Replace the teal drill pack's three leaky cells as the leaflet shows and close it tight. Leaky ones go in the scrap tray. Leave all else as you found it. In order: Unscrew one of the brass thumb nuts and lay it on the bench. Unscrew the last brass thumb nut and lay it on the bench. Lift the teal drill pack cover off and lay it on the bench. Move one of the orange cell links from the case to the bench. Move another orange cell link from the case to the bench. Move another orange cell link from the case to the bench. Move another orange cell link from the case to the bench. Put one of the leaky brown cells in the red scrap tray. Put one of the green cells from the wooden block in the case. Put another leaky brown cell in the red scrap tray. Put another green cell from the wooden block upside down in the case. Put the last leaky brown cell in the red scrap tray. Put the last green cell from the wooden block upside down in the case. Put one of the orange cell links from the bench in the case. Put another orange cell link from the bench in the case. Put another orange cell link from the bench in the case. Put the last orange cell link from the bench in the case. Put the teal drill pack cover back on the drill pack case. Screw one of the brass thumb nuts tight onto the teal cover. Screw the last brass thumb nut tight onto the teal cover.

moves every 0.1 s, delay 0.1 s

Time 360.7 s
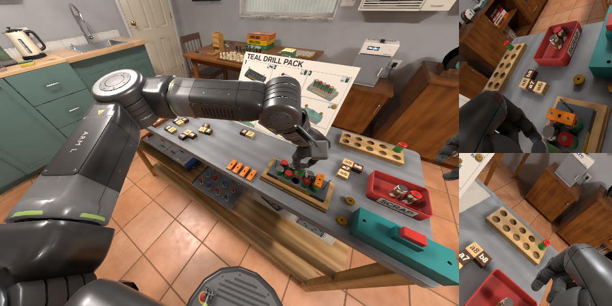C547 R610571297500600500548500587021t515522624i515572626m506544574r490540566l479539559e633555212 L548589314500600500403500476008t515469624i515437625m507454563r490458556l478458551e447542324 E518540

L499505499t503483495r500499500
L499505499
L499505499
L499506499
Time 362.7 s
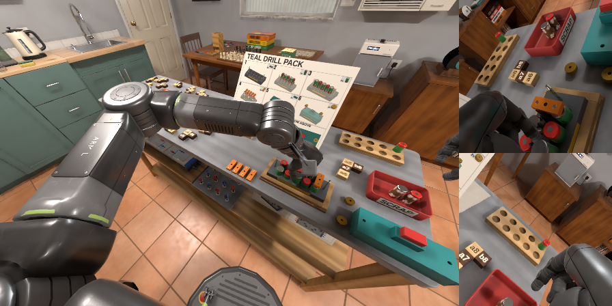C547 R610571297500600500548500587021t515522624i515572626m506544574r490540566l479539559e633555212 L548600314500600500403500476008t516468624i516437625m507454563r490457556l478458551e447548325 E518540

L499503499
L499504499
L499504499
L499503499
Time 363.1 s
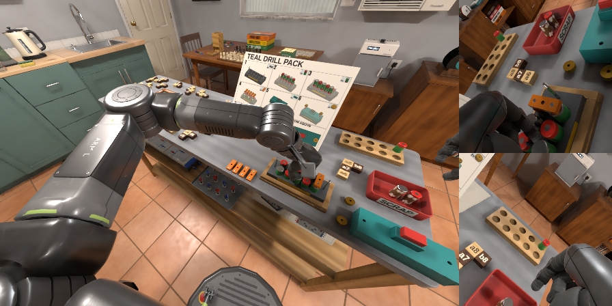C547 R610571297500600500548500587021t515522624i515572626m506544574r490540566l479539559e633555212 L548601314500600500403500476008t516468624i516437625m507454563r490457556l478458551e447549325 E518540

L499502499
L499499500
hold
hold
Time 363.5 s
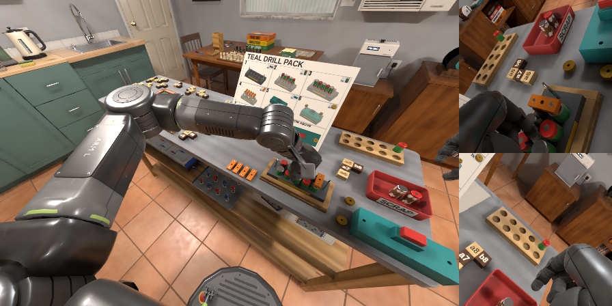C547 R611571297500600500548500587021t515522624i515572626m506544574r490540566l479539559e633555212 L548601314500600500403500476008t516468624i516437625m507454563r490457556l478458551e447549326 E518540

hold
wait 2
Rt500502500i500496500 Lt501487496i501514495
Rt500505500i500495500 L499499499t500495499i500505499
Rt500501500i500497499 Lt500501500i500499500
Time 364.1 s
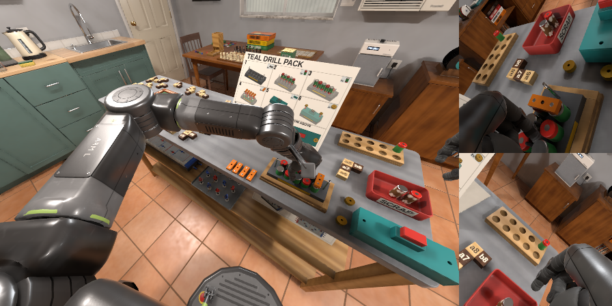C547 R611571297500600500548500587021t515522624i515572626m506544574r490540566l479539559e633555212 L548601314500600500403500476008t516468624i516437625m507454563r490457556l478458551e447549325 E518540

Rt500507499i501492498m500500499r500500499 Lt500501500
Rt500499500i500499500m500500501r501500500 Lt500501500i501498500
Rt500505499i500494499m500500499r500500499 Lt500502500i500498500
Rt500510497i501490497m500500497r500500497l500500498 Lt500503500i500497500
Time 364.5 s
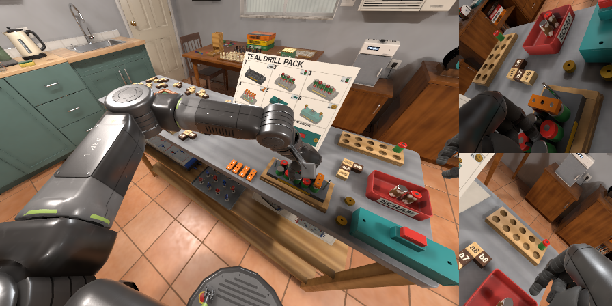C547 R610571297500600500548500587012t516527624i516565625m506543574r490540566l479539559e633555212 L548601314500600500403500476011t515470625i516435625m507454563r490457556l478458551e447549325 E518540

Rt499500500i499500500m500500501r499500500l500500501 Lt500502500i500498500
Ri499506501m500500502l500500501
Ri499508502r500500502
L499498500
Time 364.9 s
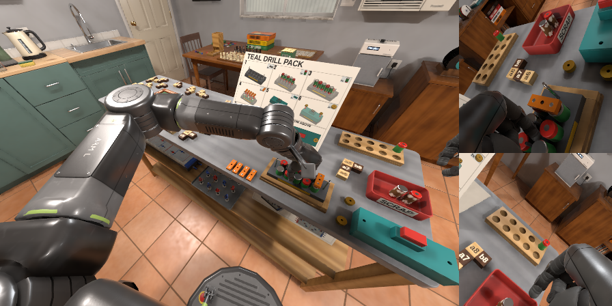C547 R610571297500600500548500587011t515528624i515565625m506543574r490540565l478539560e633555212 L548601314500600500403500476014t515473625i516433625m507454563r490457556l478458551e447549325 E518540

hold
L499497499
L499497499
L499496499
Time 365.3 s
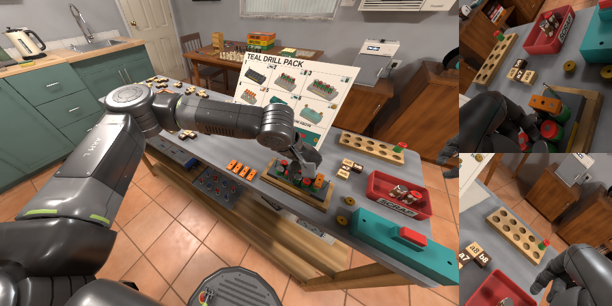C547 R610571297500600500548500587014t514527624i515567625m506544575r490540566l478539560e633555212 L548601314500600500403500476014t515473625i516432625m507454563r490457556l478458551e447549325 E518540

L498490500t500501500i500501500m500501505r500500503l500501501
L498484500i499501500m500501506r500500504l501502505
L499477500m500500506r500504505l500502504
L499475499i499500500m500500503r500502505l501502504
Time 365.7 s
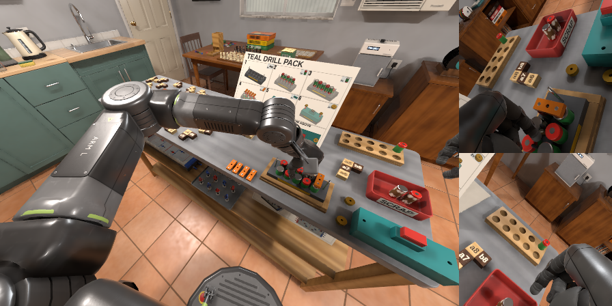C547 R610571297500600500548500587014t514527624i515567625m506544575r490540566l478539560e633555212 L548597314500600500403500476014t515473625i515433625m507456568r490457559l478460554e447548325 E518540

L498471499500499500500m500500502r500500503l501501505
R498499500 L496469500500497500500m499500502r500499503l501500504
R492500502500502500500 L488463502500493500500r500500502e490478496
R484501504500505500500 L478460505500489500500m500500502e484475494
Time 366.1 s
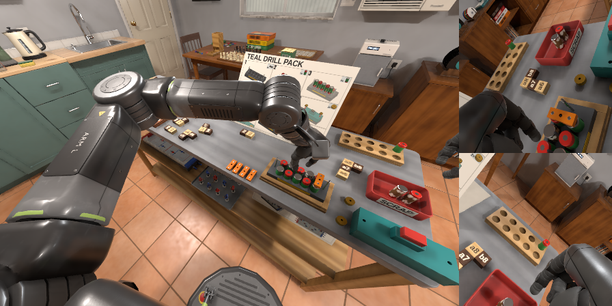C547 R610571297500600500549500587014t514527624i515567625m506544575r490540566l478539560e633555212 L547587314500600500404500474015t515473625i515433625m506456571r490459564l479461559e446543325 E518540

R472503508500509500500 L464461508500486500500m500500502r500501501e470474492
R463506511500512500500 L454466511500483500500m500500502r500501501
R457510514500516500500 L446474513500481500500
R456512515500520500500e486491553 L443480513500480500500m500500501r500500501
